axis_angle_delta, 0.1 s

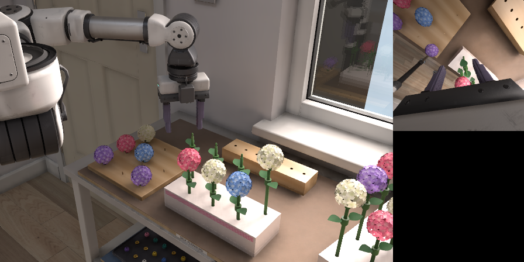R 614 110 950, 0 0 -100, 92 -40 0, 64. Base. Camera 120 -595 1408, 53 70 -48, 80 -60 0

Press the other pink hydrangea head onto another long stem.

position: -1.0 5.3 -2.3; rotation: 0.92 0.31 0.25 0.3
